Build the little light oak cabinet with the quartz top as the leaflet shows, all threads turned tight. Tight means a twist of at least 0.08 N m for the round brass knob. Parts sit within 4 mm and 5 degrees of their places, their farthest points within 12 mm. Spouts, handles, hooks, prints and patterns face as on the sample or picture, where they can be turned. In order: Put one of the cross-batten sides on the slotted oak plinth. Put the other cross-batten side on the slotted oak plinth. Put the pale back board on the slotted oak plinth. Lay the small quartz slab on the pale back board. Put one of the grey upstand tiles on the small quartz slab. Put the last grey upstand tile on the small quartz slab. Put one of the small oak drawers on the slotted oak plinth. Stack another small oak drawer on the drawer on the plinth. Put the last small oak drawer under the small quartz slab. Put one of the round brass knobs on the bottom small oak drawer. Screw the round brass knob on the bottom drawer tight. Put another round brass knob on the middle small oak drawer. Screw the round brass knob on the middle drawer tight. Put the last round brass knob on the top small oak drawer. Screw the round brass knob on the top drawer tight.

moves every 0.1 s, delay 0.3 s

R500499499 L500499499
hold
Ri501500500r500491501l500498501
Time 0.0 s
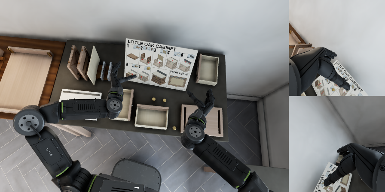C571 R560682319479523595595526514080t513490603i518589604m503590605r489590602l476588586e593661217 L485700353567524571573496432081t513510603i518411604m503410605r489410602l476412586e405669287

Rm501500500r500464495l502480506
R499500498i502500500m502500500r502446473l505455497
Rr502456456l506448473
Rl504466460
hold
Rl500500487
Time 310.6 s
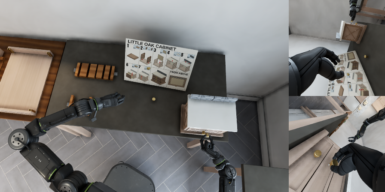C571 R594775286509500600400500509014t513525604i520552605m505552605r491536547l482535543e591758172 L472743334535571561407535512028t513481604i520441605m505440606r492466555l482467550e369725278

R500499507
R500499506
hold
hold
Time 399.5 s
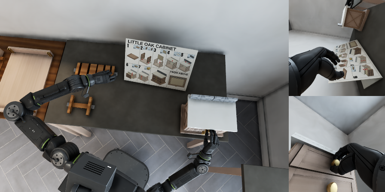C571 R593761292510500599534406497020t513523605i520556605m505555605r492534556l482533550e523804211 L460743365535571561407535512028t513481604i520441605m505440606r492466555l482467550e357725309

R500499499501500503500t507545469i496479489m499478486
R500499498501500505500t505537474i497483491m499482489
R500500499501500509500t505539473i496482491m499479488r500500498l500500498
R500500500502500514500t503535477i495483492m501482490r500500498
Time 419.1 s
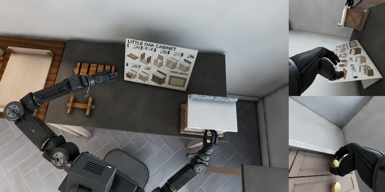C571 R593761291511500599551414494028t512519605i520559605m505559606r492534554l482533548e523804206 L460743365535571561407535512028t513481604i520441605m505440606r492466555l482467550e357725309

hold
hold
hold
R501499500t500506500i500495500m500495500
R502499501
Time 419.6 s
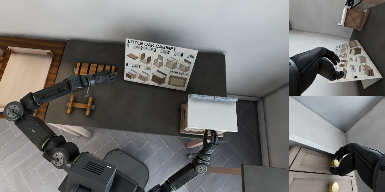C571 R593761291511499599541409495027t513519605i520559605m505559605r492534555l482533550e522804209 L460743365535571561407535512028t513481604i520441605m505440606r492466555l482467550e357725309

R502499501t500506500i500495500m500495500
R501499500500500501500t500505500i500495500m500495500
Rt501517495i499493498m500493497r500500499l500500499
R500499499500500502500t505537481i497483493m499483491r500500498l500500498
R500499500500500503500t508547467i496478488m498478486
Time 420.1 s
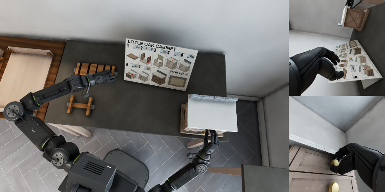C571 R594761292511499599542409495018t513524605i520554605m505554605r492534555l482533550e523804209 L460743365535571561407535512028t513481604i520441605m505440606r492466555l482467550e357725309

R501499499501500505500t506542473i497481491m499480489r500500498l501500498
R500500500501500509500t506540475i497480491m499479489r500500498l501501498
R500501500502500514500t504537479i495483493m499480490r500500498
R500501500502500518500t503531484i495487495m501484492r500500498l500500498
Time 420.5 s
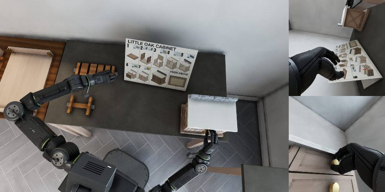C571 R593761292511500599543410495013t513527604i520551605m505553605r492534554l482533548e523804208 L460743365535571561407535512028t513481604i520441605m505440606r492466555l482467550e357725309

R501501500502500520500t500526488i500487495m502487494r500500498l500500498
R501500500502500520500t498520492i499491497m502490496r500500498
R501500500502500520500t497518493m502491496r500500498l500500498
R501500500502500520500t497516494i499493498m502492497r500500498l500501498
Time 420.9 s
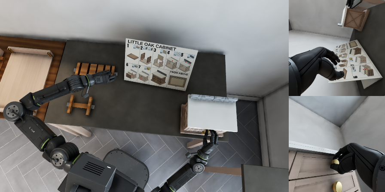C571 R593761292511500599558419493011t515528604i520552605m502552605r492534551l483533546e523804206 L460743365535571561407535512028t513481604i520441605m505440606r492466555l482467550e357725309

R500500500502500520500t497516494m501492497
R500500500501500514500t499519493i498492498m501490496r500501499
Rt501525490i498490497m500487494l500501499
R501501500t502528488i497488496m500484493r499501499
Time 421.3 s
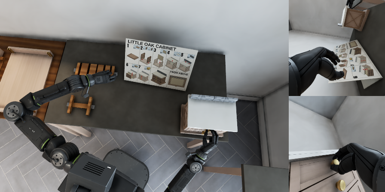C571 R593761292511500599575435492013t513526604i520551605m505553605r492534549l482534544e527802197 L460743365535571561407535512028t513481604i520441605m505440606r492466555l482467550e357725309

hold
Rt502527489i497490496m499485493r499501499
R501501500500500501500t502525490m499487494
R501501500501500506500t502523491i498491497m499488495r500501499
R501501500501500512500t502521492i498492497
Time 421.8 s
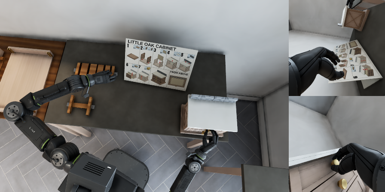C571 R593761292511500599581442491013t512527604i520551605m506554605r491535548l482535543e532799192 L460743365535571561407535512028t513481604i520441605m505440606r492466555l482467550e357725309

R501501500502500516500
R501501500502500517500t502520493
R501501500502500518500e516490492
R501501500501500517500t501522492
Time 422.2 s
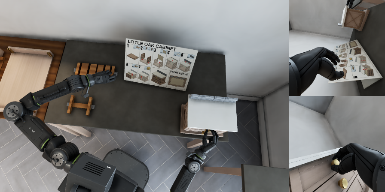C571 R593761292511499599584447490013t512527604i520551605m504554605r491536547l482535542e534798190 L460743365535571561407535512028t513481604i520441605m505440606r492466555l482467550e357725309

R501501500501500512500
R501501500500500506500
hold
hold
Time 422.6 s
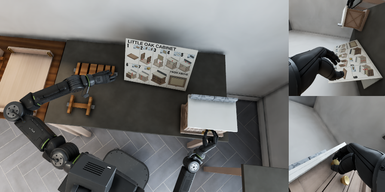C571 R593761292511499599592463489013t512526605i520551605m504553605r491536547l482535542e540795186 L460743365535571561407535512028t513481604i520441605m505440606r492466555l482467550e357725309

hold
Rt500511497i499496499m501494498
Rt499500500i500499500m500499500e504497497
R501501499t500499500i500501500m500501500
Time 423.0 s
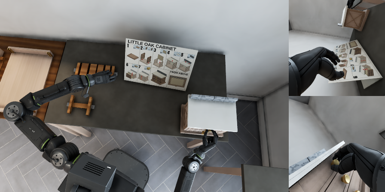C571 R593761292511500599595470489013t512527605i520551605m504553605r491536547l482535542e541794186 L460743365535571561407535512028t513481604i520441605m505440606r492466555l482467550e357725309

R501501498500499500500t500499500i500502500m500502500
R500501498499499497500t500499500i500502500m500502500
R500500498499499492500t500498500i500502500m500503500
R500498498498500476500t500493499i499506500m500505500r500500502l500499503
R501496498497500459500t500494500i499506500m501503500r500499503
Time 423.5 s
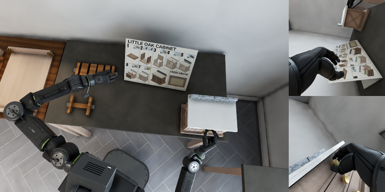C571 R593761292511500599595470489017t512524605i521553605m504555606r491536547l482535542e542793185 L460743365535571561407535512028t513481604i520441605m505440606r492466555l482467550e357725309

R500500499494500447500t500497500i500504500r500498506l500498505e432538571
R499504500492500444500i500501500r500499503l500499503e441528581
R497505501493500444500e469512570
R497501499494500448500r500500502l501500501e501500539
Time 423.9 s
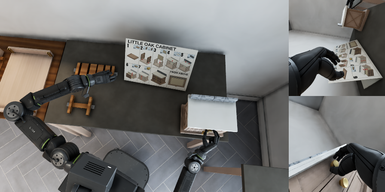C571 R594760291510499599585449490027t512519605i520559605m504559606r491535548l482534544e536797188 L460743365535571561407535512028t513481604i520441605m505440606r492466555l482467550e357725309

R495498496491497463500l501500501
R492496495486496479500
R484499496481496489500r500500502l500500501
R481503497481497492500l500500501e522490454
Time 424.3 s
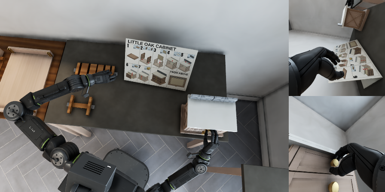C571 R593761292510501599543410497028t512519605i520559605m505559606r491534552l481533547e522804212 L460743365535571561407535512028t513481604i520441605m505440606r492466555l482467550e357725309

R494507497486498493500l500500502e519491471
R514509497r500500501e518493492
R530508496498499498500
R535506496m499498499
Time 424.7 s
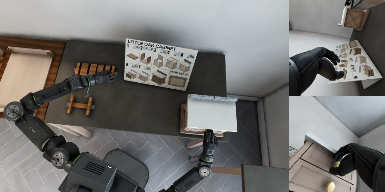C571 R589762291508518598515403517028t512519605i520559605m505559606r492534555l482533549e530802201 L460743365535571561407535512028t513481604i520441605m505440606r492466555l482467550e357725309

R524498498m499493498
R508489499
R483486501i499493499m500499500
R466489501
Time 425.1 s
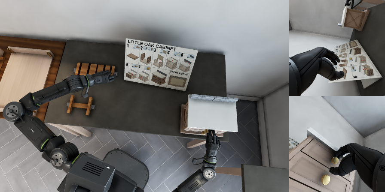C571 R595764290508524597510403523033t512519605i521565606m506563606r492534555l482533550e536799200 L459743365535571561407536512028t513481604i520441605m505440606r492466555l482467550e357725309

R465499502i500499500
R477507501i500501500
R501511500
R520511498e507498507
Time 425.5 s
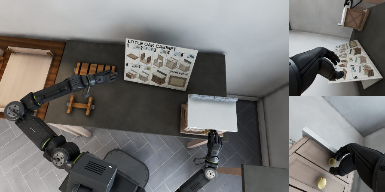C571 R593761290508524597511403523027t512519605i520559605m505559605r492534555l482533550e537799198 L460743365535571561407535512028t513481604i520441605m505440606r492466555l482467550e357725309

R532508496500500500500
R534506495
R524498498
R508489499i498494500m499495499
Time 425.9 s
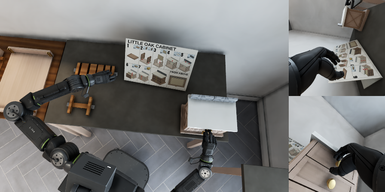C571 R590763291508524597511403523029t512519605i520560605m506561605r492534555l482533550e533800198 L460743365535571561407535512028t513481604i520441605m505440606r492466555l482467550e357725309

R484486501i499492500m500499500
R466489501i500497500
R465498501i500499500
R477507501i500501500m500501500
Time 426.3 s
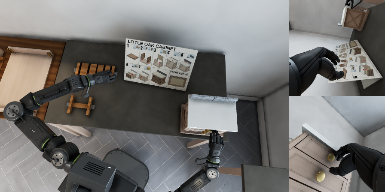C571 R598763290508524597511403523029t512519605i520561605m505559605r492534555l482533550e538798200 L460744365535571561407535512028t513481604i520441605m505440606r492466555l482467550e357725309

R500511500
R520511498
R532508496e516495510
R535506495e520493508
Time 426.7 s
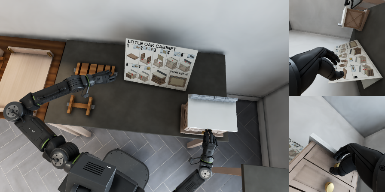C571 R588761290508524597511403523027t512519605i520558605m505559605r492534555l482533550e533800196 L459743365535571561407535512028t513481604i520441605m505440606r492466555l482467550e357725309

R523497497m499492499
R507489499
R484486501i499493499m500499500
R467490502
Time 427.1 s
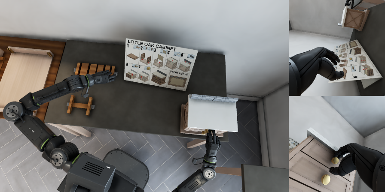C571 R593764290508524597510403523032t512519605i521562606m506566606r492534555l482533550e536799200 L459743365535571561407536512028t513481604i520441605m505440606r492466555l482467550e357725309

R465499501i500499500
R477507501i500501500m500501500
R500511499
R520511498500500501500
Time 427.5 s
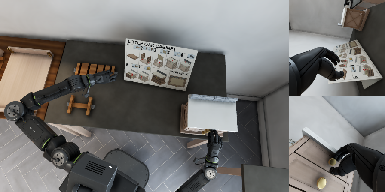C571 R593761290508524597511403523027t512519605i520559605m505559605r492534555l482533550e537799197 L460743365535571561407535512028t513481604i520441605m505440606r492466555l482467550e357725309

R531510496501500507500
R533508495503500514500
R523502499508501517500m498492499
R510494502514503516500i498493500e487507517
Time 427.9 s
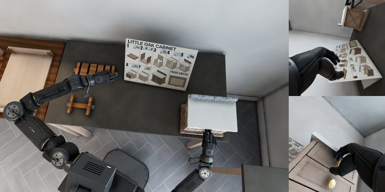C571 R589763291508524597511403523029t512519605i520560605m506562605r492534555l482533550e533800198 L460743365535571561407535512028t513481604i520441605m505440606r492466555l482467550e357725309

R494489504518506514500i498492499m500499499e471511522
R483490503519506511500m500501500e462512526
R484494501514505507500i500500499
R491497500i501501500
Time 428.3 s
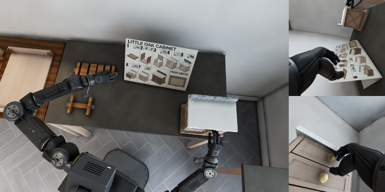C571 R597764290505519598524405518030t512519605i521564606m505560605r492534555l482533550e534801202 L460743365535571561407535512028t513481604i520441605m505440606r492466555l482467550e357725309

hold
hold
hold
hold
